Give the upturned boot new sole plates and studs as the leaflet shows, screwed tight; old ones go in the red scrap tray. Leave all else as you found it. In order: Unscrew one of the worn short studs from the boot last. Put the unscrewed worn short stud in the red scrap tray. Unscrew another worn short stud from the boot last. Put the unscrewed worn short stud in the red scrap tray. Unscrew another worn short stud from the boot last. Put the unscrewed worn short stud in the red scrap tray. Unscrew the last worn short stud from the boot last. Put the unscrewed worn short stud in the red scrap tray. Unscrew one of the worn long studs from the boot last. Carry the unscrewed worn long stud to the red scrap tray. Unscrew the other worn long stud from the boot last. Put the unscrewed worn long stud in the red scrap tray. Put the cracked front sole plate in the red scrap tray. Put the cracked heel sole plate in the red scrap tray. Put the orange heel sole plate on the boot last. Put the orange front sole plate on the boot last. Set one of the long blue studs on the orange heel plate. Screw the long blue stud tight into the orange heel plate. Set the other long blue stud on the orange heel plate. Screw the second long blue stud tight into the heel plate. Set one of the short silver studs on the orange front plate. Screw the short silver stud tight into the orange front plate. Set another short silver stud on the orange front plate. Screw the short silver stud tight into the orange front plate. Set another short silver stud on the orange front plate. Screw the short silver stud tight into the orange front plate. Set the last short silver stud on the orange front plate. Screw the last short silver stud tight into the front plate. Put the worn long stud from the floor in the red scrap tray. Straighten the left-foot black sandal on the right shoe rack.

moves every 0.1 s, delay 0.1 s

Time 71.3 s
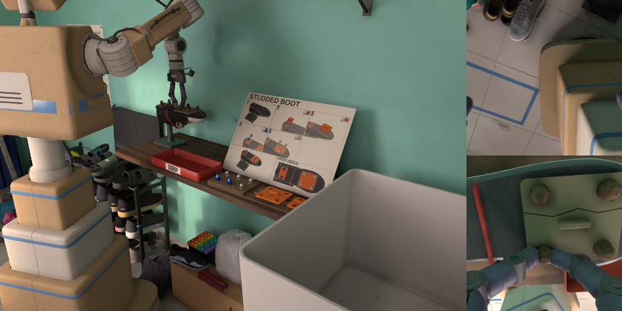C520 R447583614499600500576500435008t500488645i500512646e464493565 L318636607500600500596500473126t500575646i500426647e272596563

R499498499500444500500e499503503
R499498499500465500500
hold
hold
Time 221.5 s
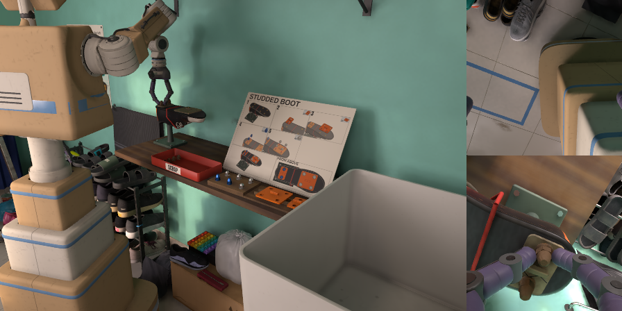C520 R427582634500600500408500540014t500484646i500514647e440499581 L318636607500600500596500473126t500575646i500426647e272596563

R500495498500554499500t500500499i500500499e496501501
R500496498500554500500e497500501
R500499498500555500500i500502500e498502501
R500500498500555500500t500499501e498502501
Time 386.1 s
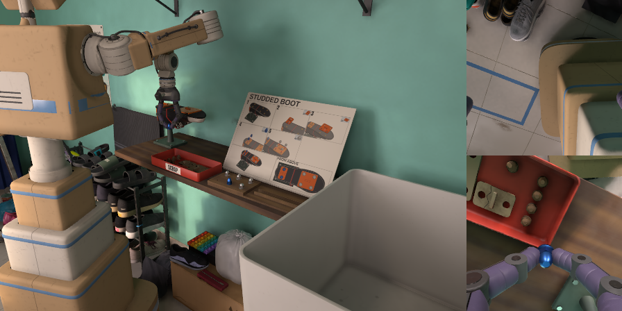C520 R440593587500600500405500533007t500489646i500513646e479504556 L318636607500600500596500473126t500575646i500426647e272595563

R462472534500492501500
R467474538500492501500
R474476544500492500500
R490483549501493500500
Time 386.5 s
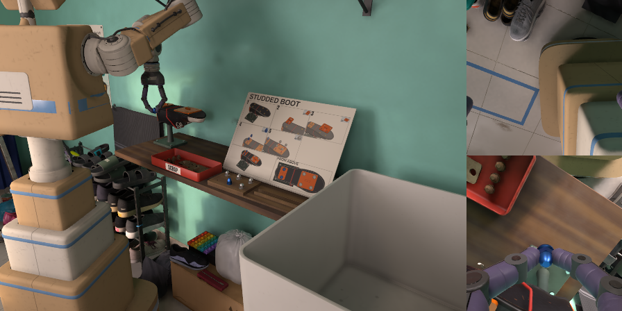C520 R425582603500600499402500521007t500489646i500513646e461493568 L318636607500600500596500473126t500575646i500426647e272595563

R506490552501493500500
R518496552501492500500
R523499549501493500500
R522500542501494500500
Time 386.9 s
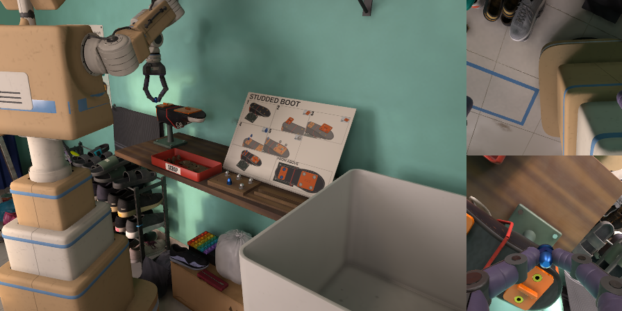C520 R424577622500600498401500512007t500489646i500513646e446493577 L318636607500600500596500473126t500575646i500426647e272595563

R519501535502495500500
R513504524502497499500
R508508513
R505507505t500520490i500468482
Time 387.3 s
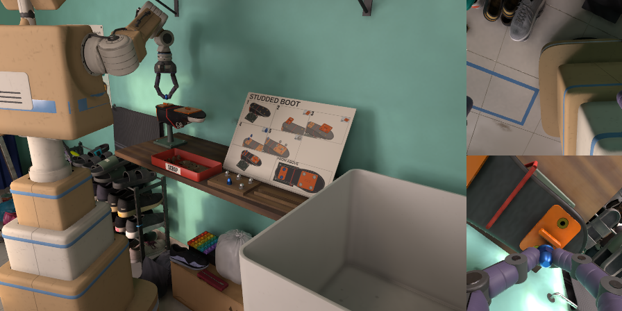C520 R432578640499600499400499503007t500489646i500513646e431501584 L318636607500600500596500473126t500575646i500426647e272595563

hold
hold
hold
hold
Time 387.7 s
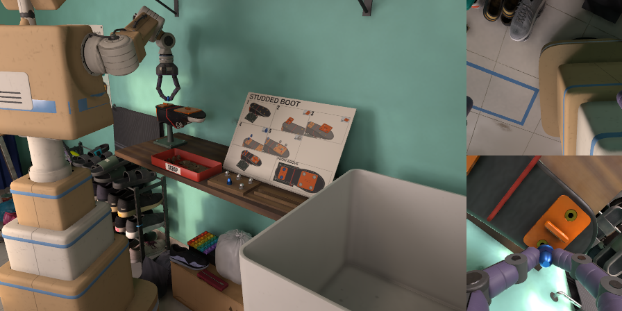C520 R434580642500600499400500503007t500489646i500513646e429504585 L318636607500600500596500473126t500575646i500426647e272595563

hold
R501499497
R501500495
R501500495
hold
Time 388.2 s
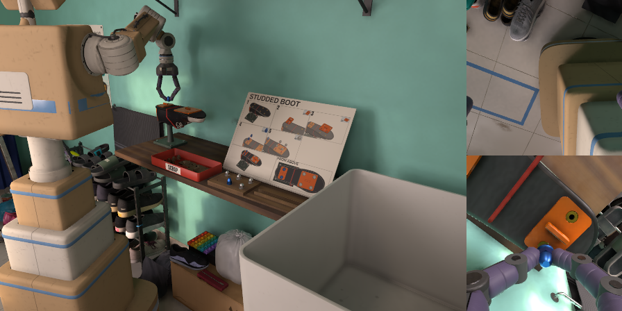C520 R434580642500600500400500503007t500489646i500513646e430504584 L318636607500600500596500473126t500575646i500426647e272595563

hold
hold
R500502498
R501504498
R501505498
